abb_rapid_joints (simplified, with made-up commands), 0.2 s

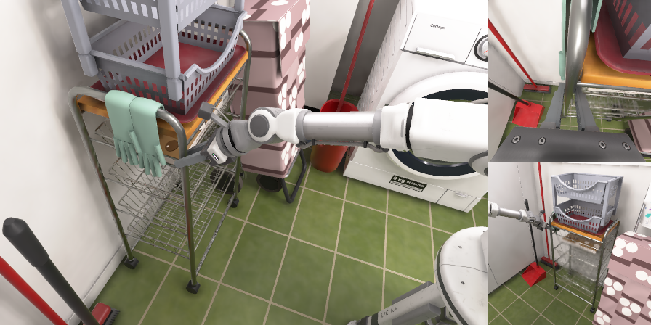R joints -25 55 -35 71 62 18 142, 807 62 731, 75 0 -66, 0 -100 0, 19. Torso joints 16. Camera 546 506 1258, 18 -67 -72, -94 -33 8
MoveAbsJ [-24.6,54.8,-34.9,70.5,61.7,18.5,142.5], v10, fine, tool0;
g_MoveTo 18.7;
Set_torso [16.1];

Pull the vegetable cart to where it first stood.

MoveAbsJ [-24.8,55.2,-35.5,70.0,61.3,19.4,143.4], v20, fine, tool0;
g_MoveTo 0.3;
